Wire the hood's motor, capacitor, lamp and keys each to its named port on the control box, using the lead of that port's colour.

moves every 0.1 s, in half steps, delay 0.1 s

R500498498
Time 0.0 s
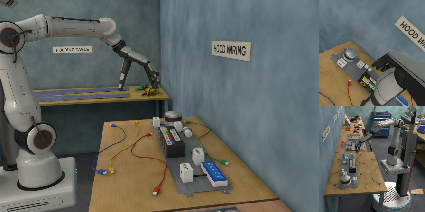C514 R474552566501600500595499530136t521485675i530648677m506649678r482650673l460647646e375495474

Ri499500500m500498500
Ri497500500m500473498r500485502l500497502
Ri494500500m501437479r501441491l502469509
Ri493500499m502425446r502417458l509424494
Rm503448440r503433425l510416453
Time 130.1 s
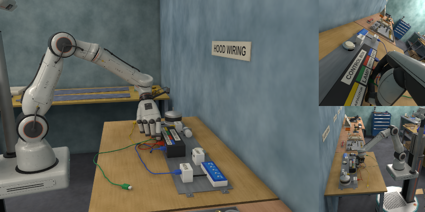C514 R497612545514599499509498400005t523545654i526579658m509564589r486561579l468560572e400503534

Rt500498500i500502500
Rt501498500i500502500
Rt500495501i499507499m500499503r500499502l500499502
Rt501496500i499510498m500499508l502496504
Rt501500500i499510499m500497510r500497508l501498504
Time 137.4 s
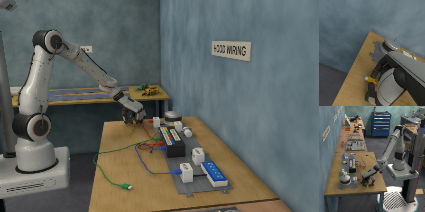C514 R463620629500599514600500500003t524548654i526582656m509561596r486558585l470557577e384500542

R501480496t502513495i502487494r499502498l500501498
R503466484502508498500t503518492i503483491m500501497r499502498l500501498
R507458469502518498500m500501497r499501497l500501498
R514456456504524501500t502518492i503482490m500501497r500501497l500501498
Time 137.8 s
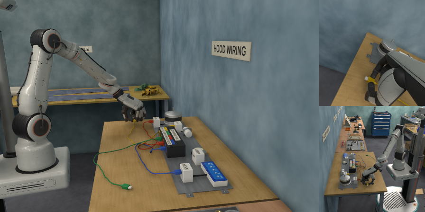C514 R464613625502599515600499493003t524548654i526581656m509563592r486559582l469559574e382498538

R517458446504530501500m500501498r500502498
R518464440504534501500r500502498l500500499
R519470434502536500500
R519480434502536500500
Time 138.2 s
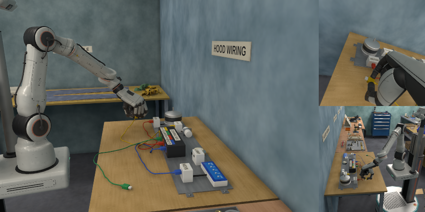C514 R468606613505598518595501469003t524548654i526581656m509564590r486561580l469559573e379496532

R521486435500536500500
R521492435498538502500
R519496436498536502500
R519498436498536502500
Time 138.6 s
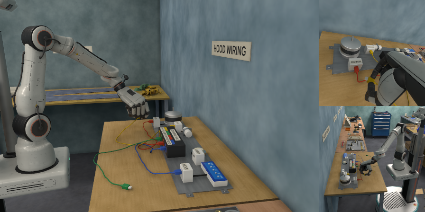C514 R473604599509598517583502444003t524548654i526581656m509564590r486561580l468559573e379496530

R521498437498536502500
R521498437498536502500
R521500437498536500500
R519500438498538500500
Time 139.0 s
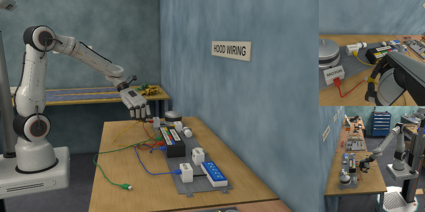C514 R477604585512598514565503424003t524548654i526581656m509564590r486561580l468559573e381496530

R518500442496536501500
R520502442496536501500
R520506441496538499500
R518510442496538501500
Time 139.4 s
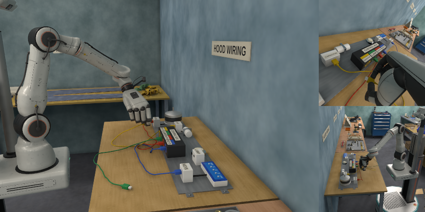C514 R482604572515598509541502409003t524548654i526581656m509564590r486561580l468559573e385498532

R517514446496536501500
R518520452494532501500
R519526461493528503500
R523526473496520501500
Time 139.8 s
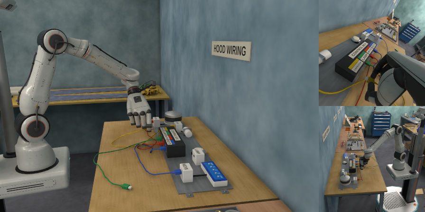C514 R486609562514599502517500401003t524548654i526581656m509564590r486561580l468559573e393500536

R525522486498512502500
R517514495
R507504497
R500498498498500498500
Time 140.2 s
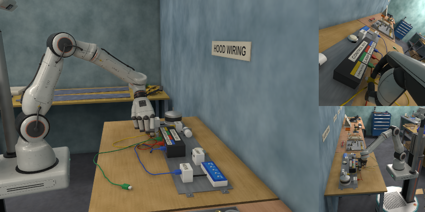C514 R490613560513599500512499401003t524548654i526581656m509564590r486561580l468559573e398503539

hold
hold
R505500497
R509502495500502500500
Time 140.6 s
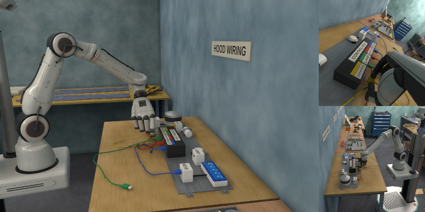C514 R490612560514599500512498401003t524548654i526581656m509564590r486561580l468559573e399503539

R509502495
R507500497
R506498499
R506498501
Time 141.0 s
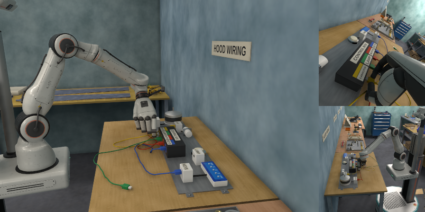C514 R492613559514599499511498401003t524548654i526581656m509564590r486561580l468559573e400504539

R504498501
R506498499502502500500
R506498499
R508498501500502500500
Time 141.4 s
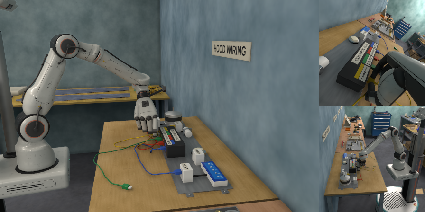C514 R493613560513599500509499400003t523549654i526582657m509564590r486561580l468559573e401504540

hold
hold
hold
R506498499500504500500
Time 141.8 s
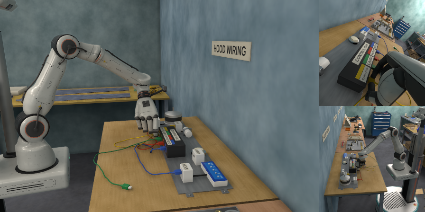C514 R494613560514599499509498400003t523549654i526582657m509564590r486561580l468559573e402505540

R510498500500506500500
R514498502
R516498503t506518492m500500499
R518498503
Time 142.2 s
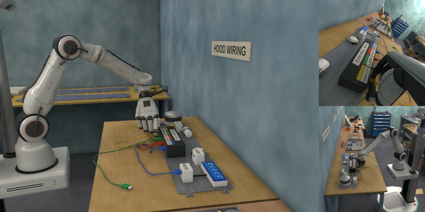C514 R495613560514599499505498400003t521549654i526582657m509564589r486561580l468559573e403506541

R520500503
hold
R514498500t505518492
hold
hold
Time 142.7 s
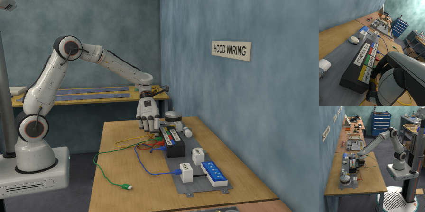C514 R496613560514599499505498400003t521549654i526582657m509564589r486561580l468559573e404506541

R506498499500496500500
R500498498
R498498498500496500500
R496498497
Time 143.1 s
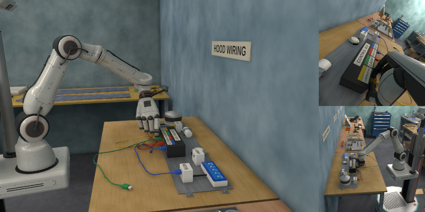C514 R496613560515599499507498400003t522549654i526582657m509564589r486561580l468559573e403505541

R496498497500498502500
hold
hold
hold
hold
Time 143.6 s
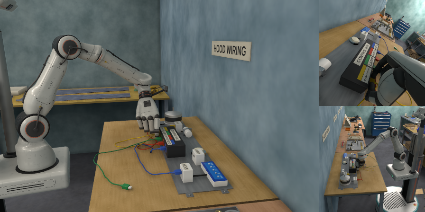C514 R495613560514599499508498400003t523549654i526582657m509564589r486561580l468559573e403505541

hold
R496498497
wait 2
Rt502514494i503486493
Rt501505498i501495498
Rt500499500i499500500
Rt500498500i499501500
R498500500t500498500i500502500
Rt500498500i500503500
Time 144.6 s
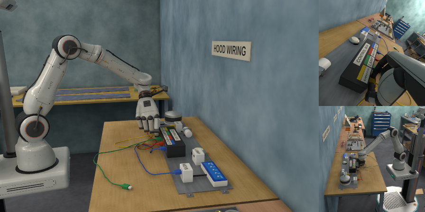C514 R495613560514599499508498400006t523546654i526583657m509564589r486561580l468559573e403505541

Rt500497500i499504500
Rt500498500
Rt500500499i499503500
Rt500501500
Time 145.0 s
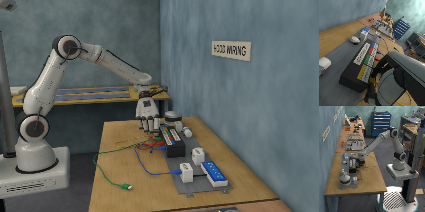C514 R495613560514599499508498400009t523545654i525586657m509564589r486561580l468559573e403505541

hold
Ri500503500
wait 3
R494492497i500502501
R490482498i500502502
R488468500
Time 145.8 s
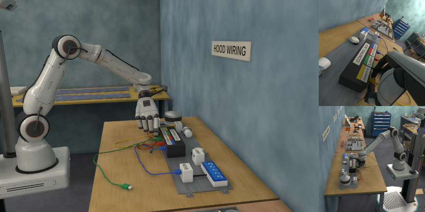C514 R494611560514599499508498400010t523545654i525588657m509564589r486561580l468559573e402505540

R488456500i500501500m500498507r500497504l501497504
R484442497t501500500i500500499m500499508r500497509l501498504
R478436496m500500508r500497509l501498508
R484436497m500500509r500499503
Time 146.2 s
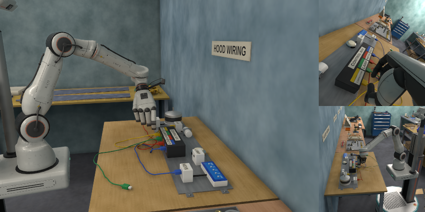C514 R490600560514599499508498400009t524545654i525589657m509563597r486558588l469557578e396501537

R494444497m500499508r500500503l500500504
R500468498r500500503l500500502
Rl501500502
Rr500500503l501500502
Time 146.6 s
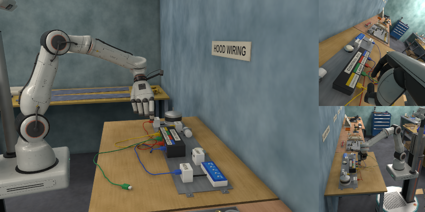C514 R490592560514599499508498400009t524545654i525589657m509562605r486557591l469556583e394500535

Rm499500501l501500502
Rr500500502l500499501
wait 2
R500498498
hold
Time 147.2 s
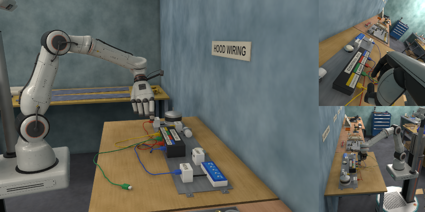C514 R490592560514599499508498400009t524545654i525589657m508561605r486557594l469555584e394500535

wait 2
Rt500499502i499501503
Rt500490512i497514514
Rt500474521i496536521
Rt500456519i496549514
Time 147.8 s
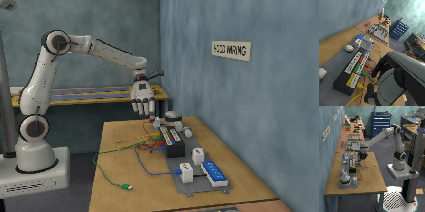C514 R490592560514599499508498400021t524538663i523599668m508561605r486557594l469555584e394501536

Rt499458509i500539503
Rt498470500
Rt498487498i501507499
Rt498493498
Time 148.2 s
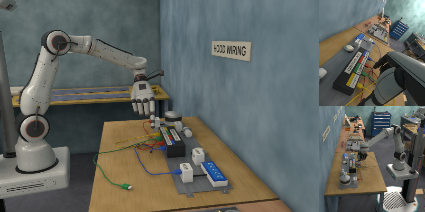C514 R490592560514599499508498400094t523489677i522647677m508562605r486557594l469555584e394501536

hold
Rt500503501i500498501
R496494487t500510501i500494501
R494486475502502498500t500511501i500489501
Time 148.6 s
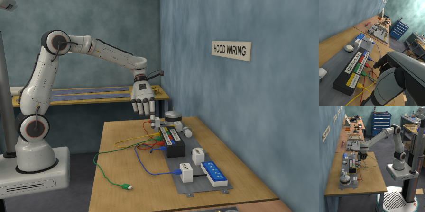C514 R490592560514599499508498400095t522487676i522646677m508562605r486557594l469555584e393500535

R490478454503502496500t500511500i500488501
R485474435503504496500t500511500i500488500
R482478416503506496500t500511500i500489500
R480482403502510498500t500512500i500489500
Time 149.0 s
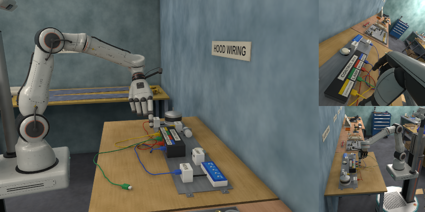C514 R488588549516599501506500400071t522503677i522629678m508562605r486557594l469555584e386497527

R479488397500512498500t500511500i500489500
R479494397498512500500t500510500i500489500
R477498395498514500500t500509500i500489500
R478500393498516500500t500509500i500488500
